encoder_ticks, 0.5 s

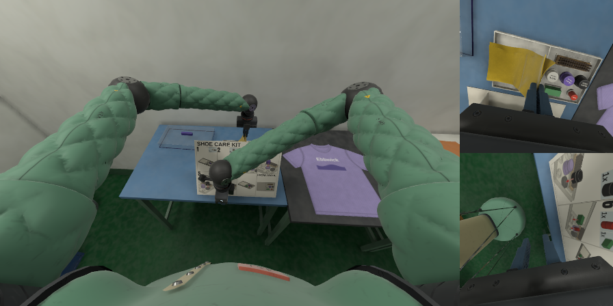R joints 86 22 -118 130 -113 71 28, 443 27 125, 0 0 -100, 100 -8 0, 26. L joints 87 13 -107 79 -91 72 64, 836 -95 153, 0 0 -100, -5 -100 0, 3. Torso joints 817. Base. Head 0 48. Camera 146 -1 774, 66 0 -75, 0 -100 0
3031,2299,708,3530,765,2852,2364,26,3034,2194,831,2950,1017,2866,2780,3,817,0,0,2048,2047,2595

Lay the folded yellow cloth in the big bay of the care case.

3031,2299,708,3530,765,2852,2364,26,3028,2183,830,2940,1013,2862,2783,0,817,0,0,2048,2047,2594
